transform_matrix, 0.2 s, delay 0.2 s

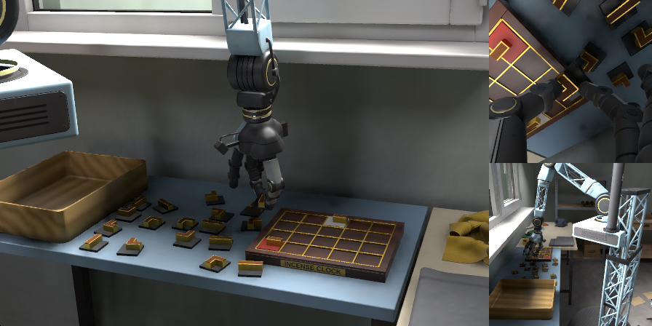R 626 125 98, 11 7 -99, 7 99 8, 20, tips 0 -23 176, 30 95 176, 0 20 177, -30 95 176. Camera -61 -992 624, 47 82 -33, 86 -51 -3
matrix: -0.991 0.074 0.112 0.626 0.082 0.994 0.069 0.125 -0.106 0.078 -0.991 0.098; gripper: 0.020; thumb: 0.000 -0.023 0.176; index: 0.030 0.095 0.176; middle: 0.000 0.020 0.177; ring: -0.030 0.095 0.176

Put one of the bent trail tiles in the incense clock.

matrix: -0.981 0.107 0.160 0.690 0.126 0.986 0.110 0.125 -0.146 0.128 -0.981 0.092; gripper: 0.005; thumb: 0.000 -0.014 0.173; index: 0.030 0.095 0.177; middle: 0.000 0.007 0.173; ring: -0.030 0.095 0.177
